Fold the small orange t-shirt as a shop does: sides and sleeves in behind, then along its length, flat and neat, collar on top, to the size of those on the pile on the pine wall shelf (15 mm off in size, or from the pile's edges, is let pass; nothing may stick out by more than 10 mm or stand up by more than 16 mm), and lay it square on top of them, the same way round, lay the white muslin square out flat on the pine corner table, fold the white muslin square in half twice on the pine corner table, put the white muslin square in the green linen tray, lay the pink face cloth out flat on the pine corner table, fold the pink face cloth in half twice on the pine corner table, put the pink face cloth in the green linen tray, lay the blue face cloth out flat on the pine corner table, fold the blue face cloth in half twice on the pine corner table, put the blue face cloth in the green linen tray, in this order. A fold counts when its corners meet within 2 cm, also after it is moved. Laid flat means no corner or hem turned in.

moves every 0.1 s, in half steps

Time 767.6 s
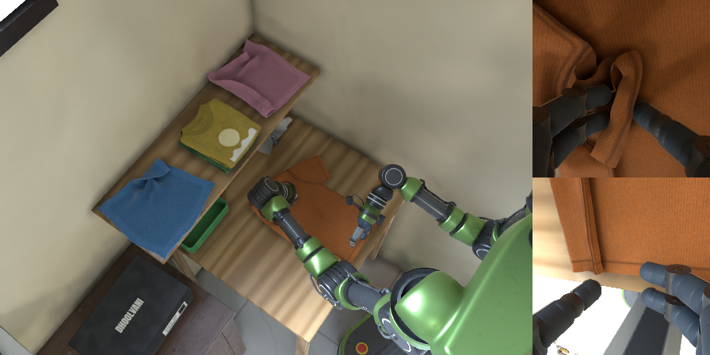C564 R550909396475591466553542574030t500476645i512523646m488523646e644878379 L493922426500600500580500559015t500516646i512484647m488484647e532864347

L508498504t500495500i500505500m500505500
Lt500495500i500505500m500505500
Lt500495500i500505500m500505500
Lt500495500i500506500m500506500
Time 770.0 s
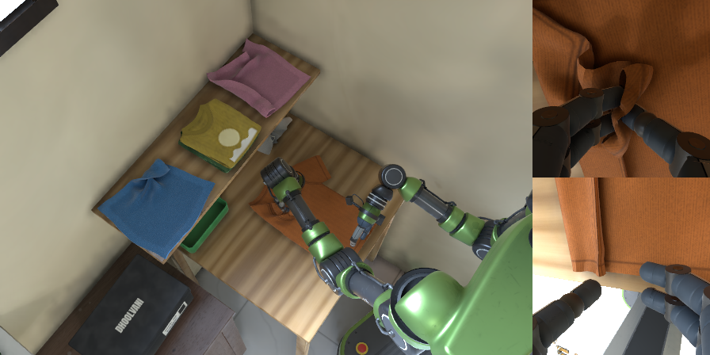C564 R550909396475591466553542574030t500476645i512523646m488523646e644878379 L496919429486597480581522555000t500505646i512495647m488494647e533861355

L512494511481502513500
L513496513481504513500
L513498513479504513500
L513500513479504513500
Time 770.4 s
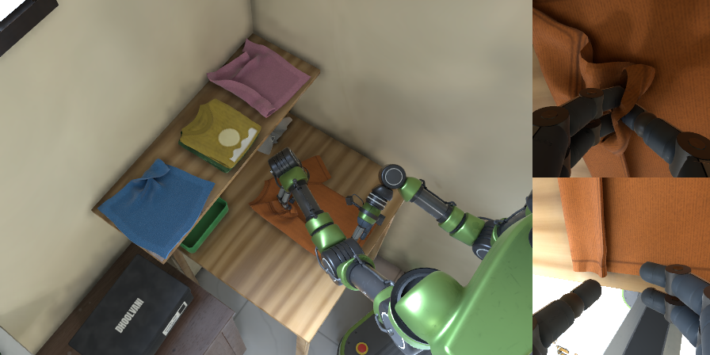C564 R550909396475591466553542574030t500476645i512523646m488523646e644878379 L498918431479593470580534550000t500505645i512495647m488494647e534857361

L515500512479502513500
L515500512481502513500
L514500510481502513500
L509500508
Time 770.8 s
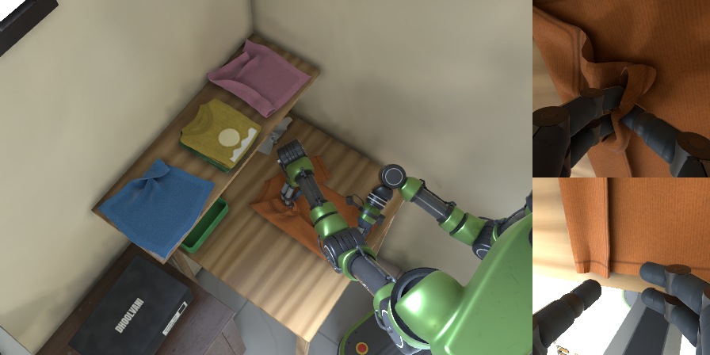C564 R550909396475591466553542574030t500476645i512523646m488523646e644878379 L500919433473588461578544545000t500505645i512495647m488494647e535853367

hold
L503498501497502503500
hold
hold
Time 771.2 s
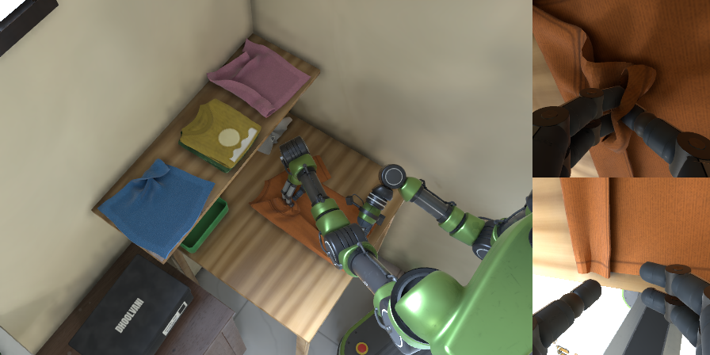C564 R550909396475591466553542574030t500476645i512523646m488523646e644878379 L500919433471587459577546543000t500505645i512495647m488494647e536851369

hold
L501498497507500496500t500469479i500525486m500526485
L499500496516500490500t500481487i500514491m500515491
L498502494521500487500t500504497i500493498m500494498
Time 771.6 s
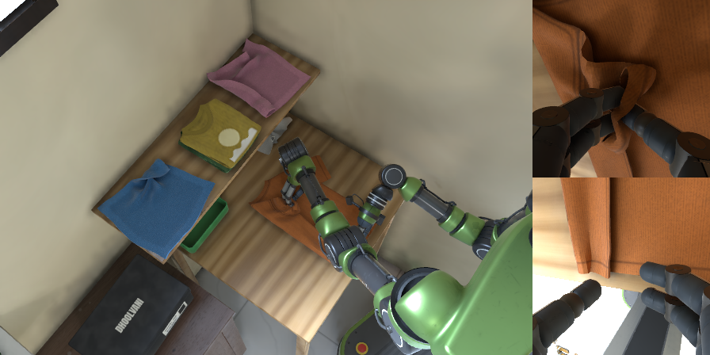C564 R550909396475591466553542574030t500476645i512523646m488523646e644878379 L500919433473589463579542545000t500505645i512495646m488494647e536852368

L497502492522500484500t500520500i500479500m500483499
L498500494524500483500t500524501i500476501m500476500
L498500494523500482500t500523502i500478501m500478501
L501502496524500483500t500511500i500490500m500489500
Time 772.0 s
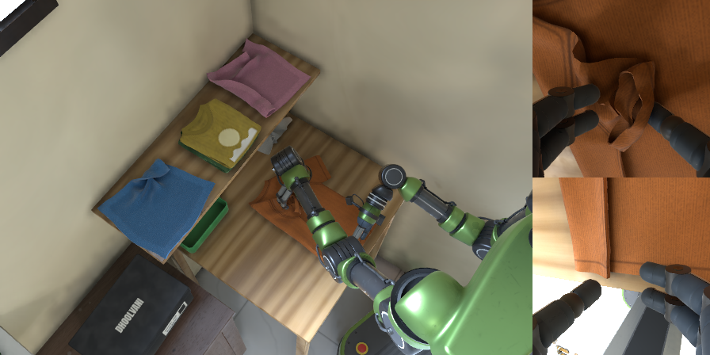C564 R550909396475591466553542574030t500476645i512523646m488523646e644878379 L500919433482595474582529549039t500528645i512473646m488472646e535857362

L499502496524500483500t500503500i500497500m500497500
L501504496522500484500
L501502497522500484500t500497500i500502500m500501500
L504504499522500484500t500493498i500505499m500505499
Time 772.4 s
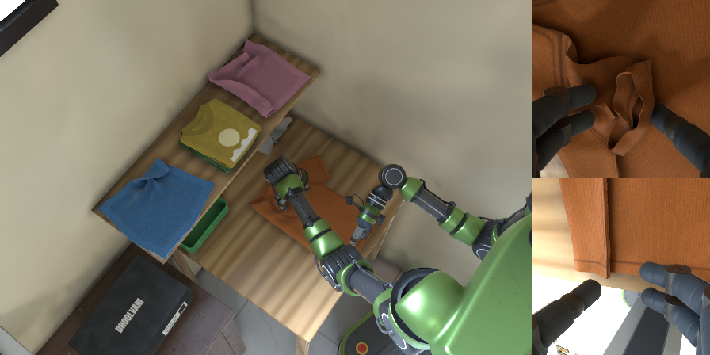C564 R550909396475591466553542574030t500476645i512523646m488523646e644878379 L500920433490599486584516552039t500528645i512472646m488472646e534860357

L504504501520500485500t500490498i500507499m500507499
L505502502521498487500t500493498m500506499
L506502504517500488500t500497500i500503500m500503500
L508502506513500489500t500508502i500495501m500495501
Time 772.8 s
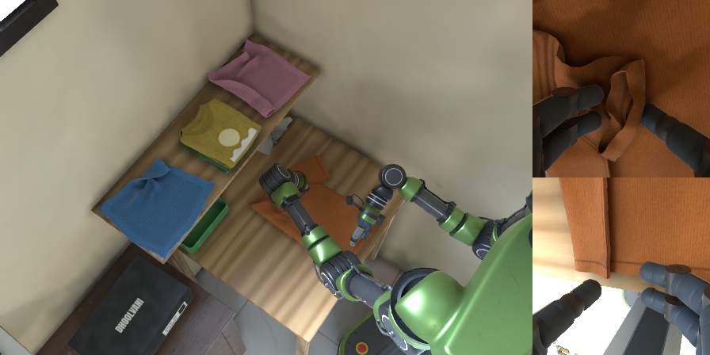C564 R550909396475591466553542574030t500476645i512523646m488523646e644878379 L501921434498600497584504553026t500521644i512478646m488478645e533862353

L511500509510500492500
L515500512509500495500
L517500513
L520500514505500496500
